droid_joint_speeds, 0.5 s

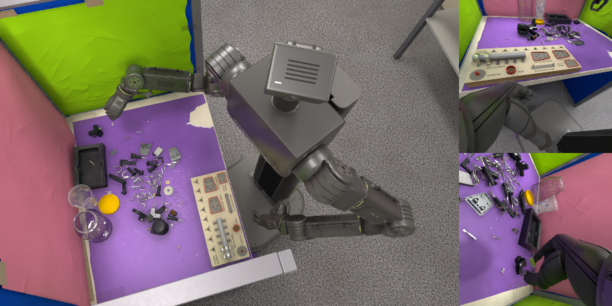R joints -15 17 42 105 48 -65 -79, 370 -505 112, 26 -42 -87, 85 52 0, 11, tips 13 22 105, 12 56 105, 6 36 57, -8 34 52, -18 34 46. L joints -48 41 -17 126 45 -42 19, 120 126 42, -48 -49 -73, -88 30 38, 81, tips 13 10 103, 18 -89 104, 3 -90 105, -11 -90 102, -24 -88 86. Torso joints 806. Base. Camera 457 249 1385, -25 -26 -93, -79 61 4

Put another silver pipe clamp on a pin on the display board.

[0.06, -0.25, -0.09, -0.01, -0.50, 0.28, 0.36, 1.00, 0.000, 0.000, 0.000, 0.000, 0.000, 0.000, 0.000, 0.000, 0.000, 0.000, 0.000, 0.000, 0.000, 0.000, 0.000, 0.00, 0.00, 0.00, 0.00, 0.00, 0.00, 0.00, 0.00, 0.000, 0.000, 0.000, 0.000, 0.000, 0.000, 0.000, 0.000, 0.000, 0.000, 0.000, 0.000, 0.000, 0.000, 0.000, 0.000, 0.000, 0.000, 0.000]
